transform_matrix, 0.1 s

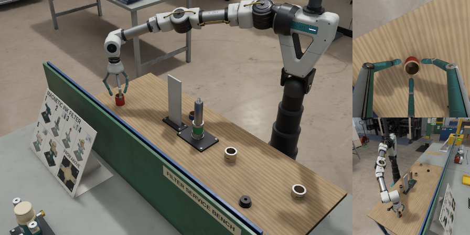R 416 -799 879, 0 0 -100, -44 90 0, 68, tips 0 -40 200, 35 20 200, -35 20 200. Base. Camera 1525 459 1968, -63 -49 -60, -61 79 -1
matrix: -0.899 -0.439 0.000 0.416 -0.439 0.898 0.002 -0.799 -0.001 0.002 -1.000 0.879; gripper: 0.068; thumb: 0.000 -0.040 0.200; index: 0.035 0.020 0.200; middle: -0.035 0.020 0.200
base: 0.000 0.000 0.000

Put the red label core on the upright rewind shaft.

matrix: -0.899 -0.438 0.002 0.416 -0.438 0.899 -0.002 -0.800 -0.001 -0.002 -1.000 0.867; thumb: 0.000 -0.040 0.199; middle: -0.035 0.021 0.200
